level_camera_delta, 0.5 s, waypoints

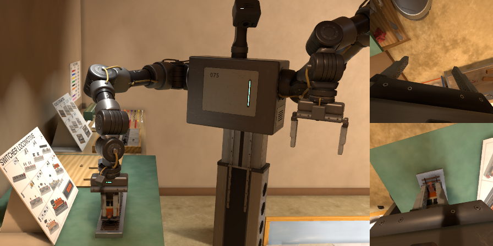R -214 530 1110, 0 100 -1, -99 0 -11, 22. L 362 256 981, 0 100 0, 89 0 -45, 110. Base. Camera 605, 1 21 98, 100 -4 0

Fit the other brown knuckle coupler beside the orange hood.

R500483500500500500499 L500500500 B500500500
